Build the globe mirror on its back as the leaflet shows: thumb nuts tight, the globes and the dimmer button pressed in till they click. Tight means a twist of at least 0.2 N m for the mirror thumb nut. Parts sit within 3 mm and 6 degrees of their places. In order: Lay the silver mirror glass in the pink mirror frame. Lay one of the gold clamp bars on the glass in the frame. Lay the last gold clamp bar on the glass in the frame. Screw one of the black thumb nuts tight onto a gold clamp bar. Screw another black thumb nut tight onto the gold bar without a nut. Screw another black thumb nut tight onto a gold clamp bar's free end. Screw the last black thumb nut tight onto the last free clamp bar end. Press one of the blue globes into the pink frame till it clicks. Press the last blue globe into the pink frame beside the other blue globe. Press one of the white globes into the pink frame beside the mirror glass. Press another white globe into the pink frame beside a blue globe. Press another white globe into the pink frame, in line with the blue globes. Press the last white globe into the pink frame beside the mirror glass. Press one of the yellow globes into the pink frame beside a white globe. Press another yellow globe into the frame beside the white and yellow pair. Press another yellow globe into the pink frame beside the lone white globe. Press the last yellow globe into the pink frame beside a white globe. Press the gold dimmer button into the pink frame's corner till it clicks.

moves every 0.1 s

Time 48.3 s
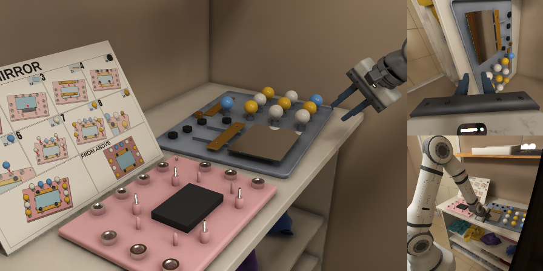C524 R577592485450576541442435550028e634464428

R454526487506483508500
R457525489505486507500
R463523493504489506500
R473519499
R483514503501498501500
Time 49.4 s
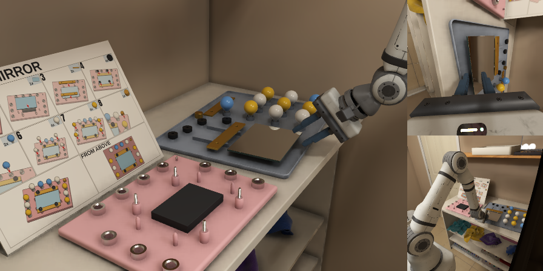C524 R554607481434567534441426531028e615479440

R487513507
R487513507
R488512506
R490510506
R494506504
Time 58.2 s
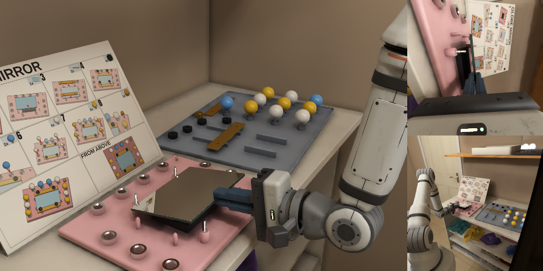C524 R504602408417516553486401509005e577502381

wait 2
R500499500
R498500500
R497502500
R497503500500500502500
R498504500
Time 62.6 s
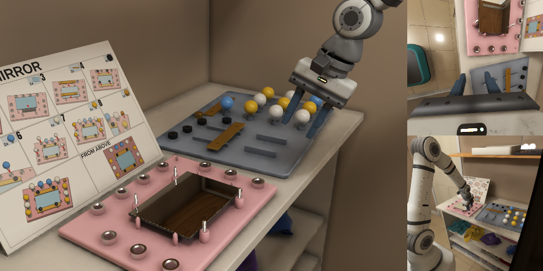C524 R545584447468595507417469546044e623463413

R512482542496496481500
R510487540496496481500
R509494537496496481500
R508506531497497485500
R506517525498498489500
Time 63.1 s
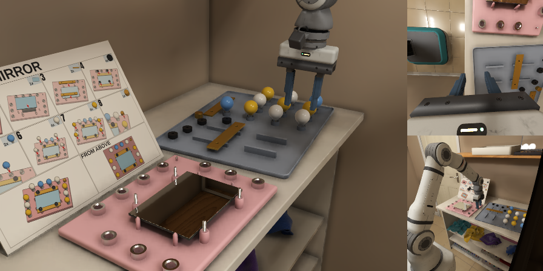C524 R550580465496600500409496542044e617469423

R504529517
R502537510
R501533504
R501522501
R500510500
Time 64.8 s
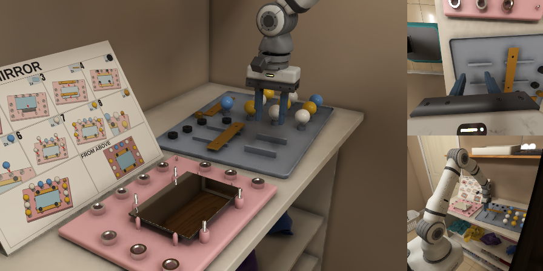C524 R535596482500600499410500543044e593477442

B549498488
B547498489
B544498492
B540497495
B534497498
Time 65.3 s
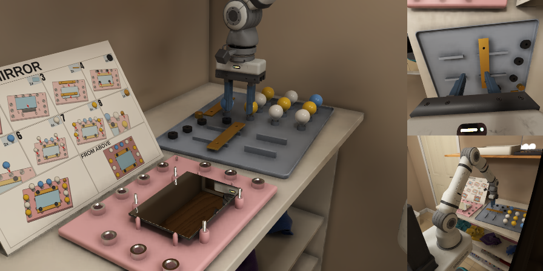C524 R519596499500600499412501547044e575477457

B526496502
B517496505
hold
hold
hold
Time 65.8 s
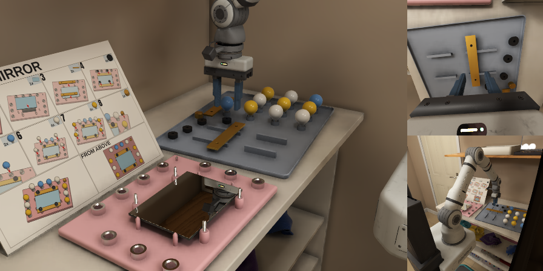C524 R513596505500600499412501547044e569477461

hold
hold
R500507499 B500500500
R501515498
R501525497500499500500
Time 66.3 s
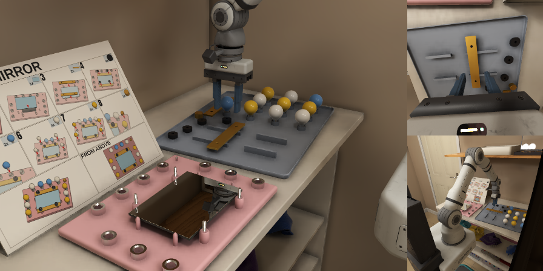C524 R513599504500600499412500547044e568478462

R501529497
R501525497500499500500
R501517498
R500508499
hold
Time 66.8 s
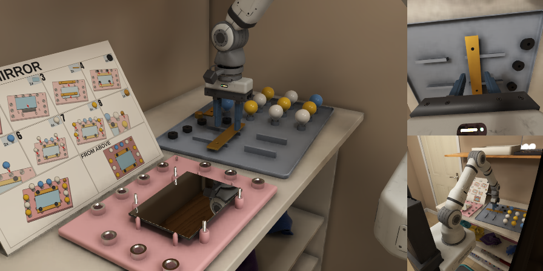C524 R513610503500600499411501546044e564482465

R500500500
hold
R500500500
R500505500
R500511500
R500513500500499500500
R500512499
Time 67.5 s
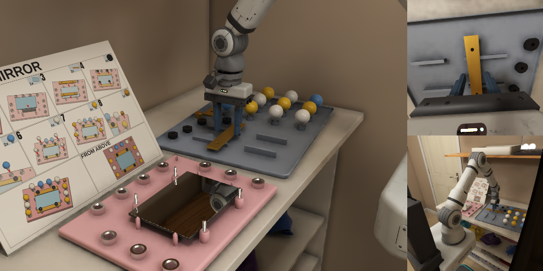C524 R513613503500600499411501545044e562484466

hold
hold
hold
R501500500500500500460
R500500500500500500460
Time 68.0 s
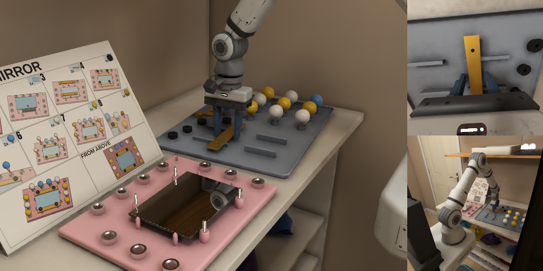C524 R513615503500600499411501545039e562485466

R500500500500500500460
R500500500500500500465
hold
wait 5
R500491500
R500481500500501500500
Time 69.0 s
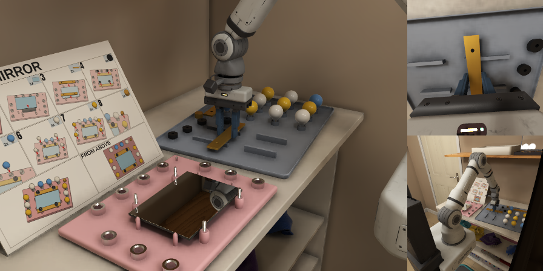C524 R513614503500600499411501545029e562485466

R499469499
R498464495500501500500
R493469485
R487479474500501500500
R481491462500502500500
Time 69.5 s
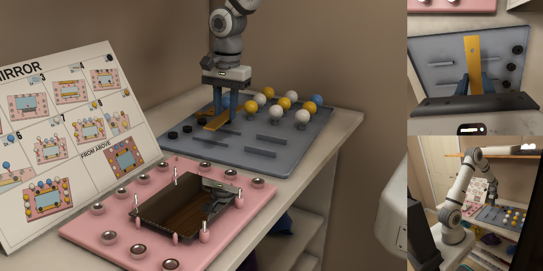C524 R511600497500600500411500546029e567477459

R477497455
R475499450500502500500
R474499450
R475500450499502500500
R475500450499502500500
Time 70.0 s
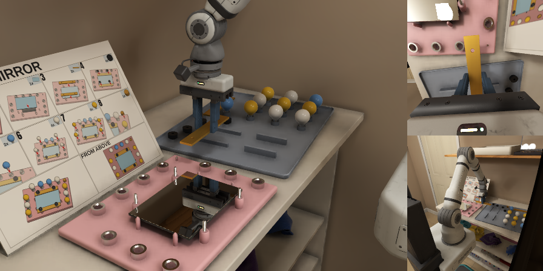C524 R498599473500600500413500549029e561476447

R475500450
R475499450500502500500
R475500450
R475500450
R475500450499501500500
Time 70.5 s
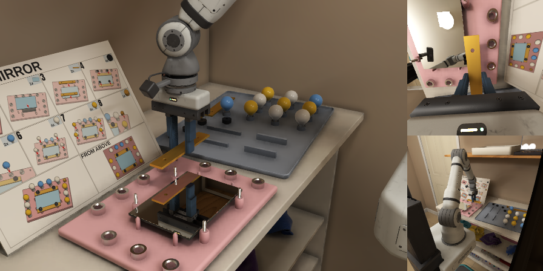C524 R486599447501600500415501552029e554479434

R476499452499502501500
R479501458
R483503466500501500500
R489507479
R495510490
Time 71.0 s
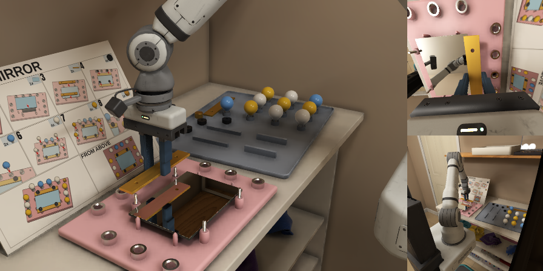C524 R476600427501600500416501554029e548483425

R498508497
hold
hold
hold
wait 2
R501500500500500501500
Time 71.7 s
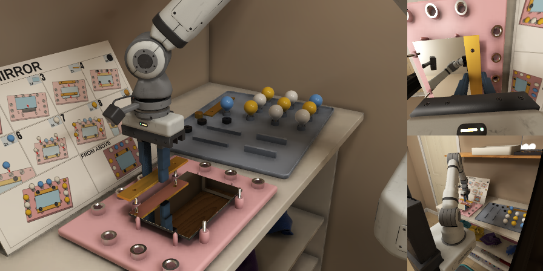C524 R476603427501600500416501554029e547484425

R502502501
R502504501501500501500
R501506501
R500506499
R500506500
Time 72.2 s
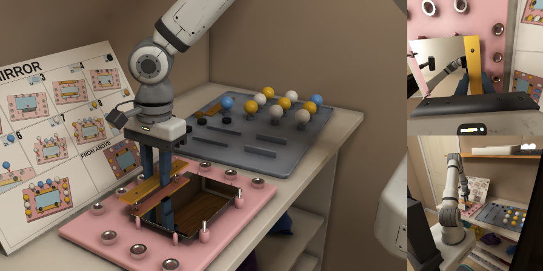C524 R476605427500600501416499554029e547485424

R500505500
R500505500
R500505500
R501506500
R501505500
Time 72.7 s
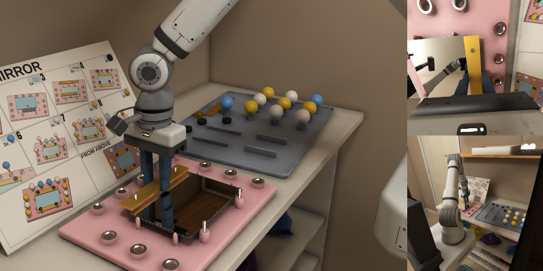C524 R476608427499600501416499554029e545486424

hold
hold
R500500500500500500514
R500500500500500500510
hold
hold
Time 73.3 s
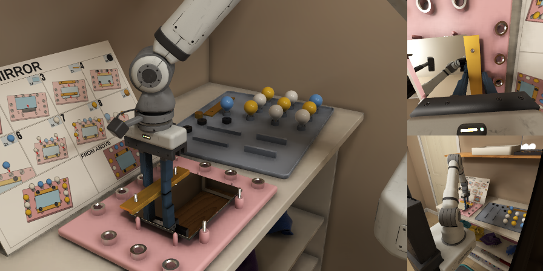C524 R476609427499600501416499554038e545487425

hold
R500492500
R500483500
R501472503
R502466507500499500500
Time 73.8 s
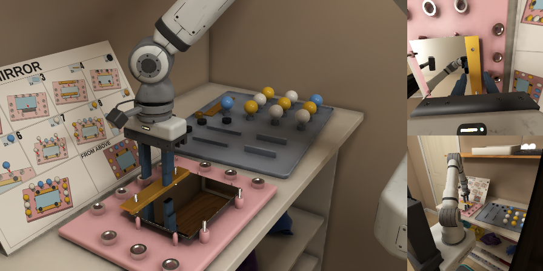C524 R476603427499600501416499554039e548484425

R505471519500499500503
R508482532500499500500
R512493545
R513498553500499500497
R515500556500498500500
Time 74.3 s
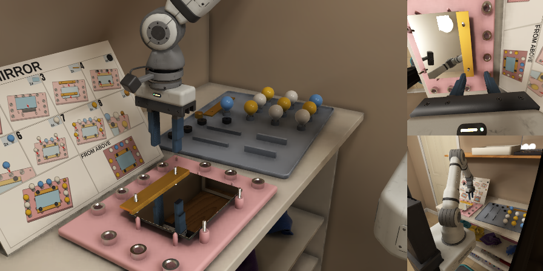C524 R480594442499600500415499553042e554479433

R515500557
R515500557500499500500
R514499557500499500500
R514500557500498499500
R514500557501498499500
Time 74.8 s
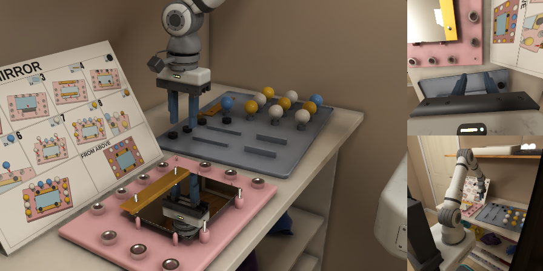C524 R488594474499600499413500550038e557479447

R515500557501498500500
R515500557
R514500557500499500500
R514500556
R514500556501498499500
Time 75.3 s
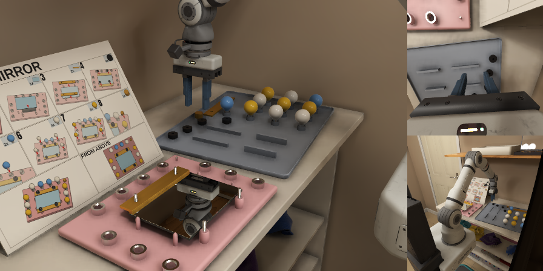C524 R494594500500600499412500548038e560483461

R515499557501498500500
R515500557
R515500557500499500500
R514500557
R514501557500498500500
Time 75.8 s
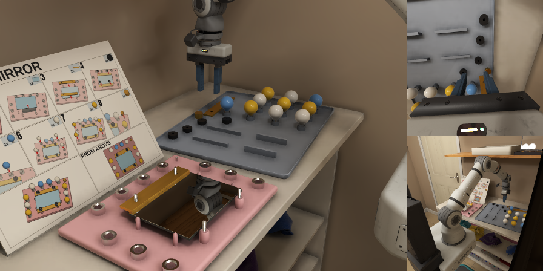C524 R502594532500600499411500545038e562492476

R514502556
R514504554501499500500
R511511544
R508521531
R504529517
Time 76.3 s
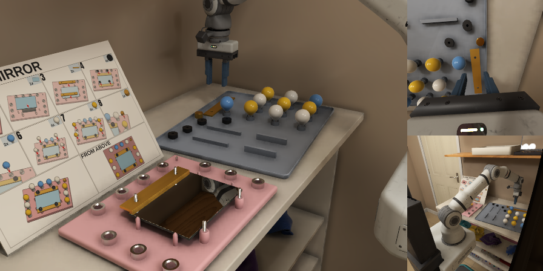C524 R508599556500600499410500544038e564506490

R502533507
R500530502
R500524500
R500513500
hold
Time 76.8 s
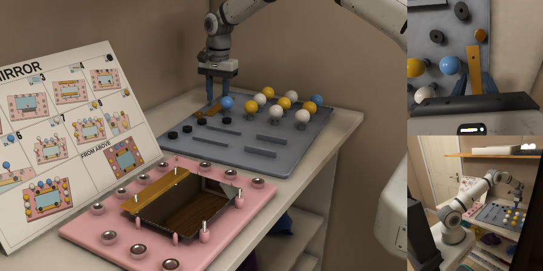C524 R508612558500600500410500544038e562513493

hold
hold
hold
R502500504
R504501509
R505502511
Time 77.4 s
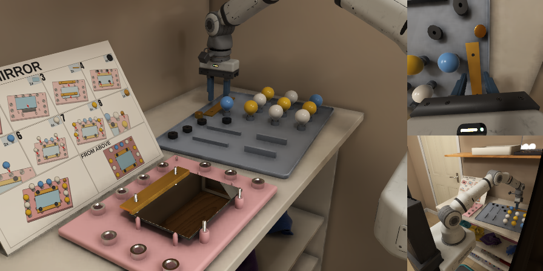C524 R509612561500600500410500544038e562514494

R505502509
R503504506
R502507503
R500511500
R500511500
